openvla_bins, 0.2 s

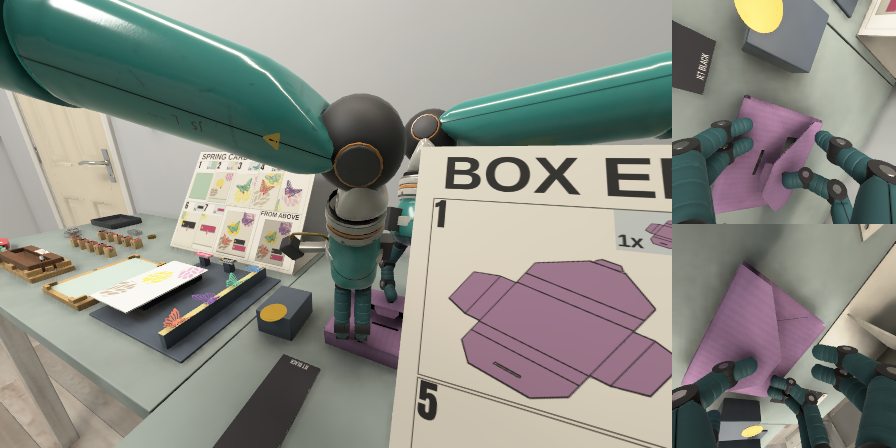R 92 115 305, -15 99 -1, 25 3 -97, 54, tips 0 -36 134, 12 36 135, -12 36 135. L 23 112 335, 2 74 67, 6 -67 74, 65, tips 0 42 141, 12 -40 142, -12 -41 142. Base. Camera 262, 0 -95 -30

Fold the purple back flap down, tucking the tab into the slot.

128 129 128 128 128 128 110 128 128 128 128 128 128 128 128 128 128 128 128 128 128 128 142 128 128 128 128 128 128 128 128 128 128 128 128
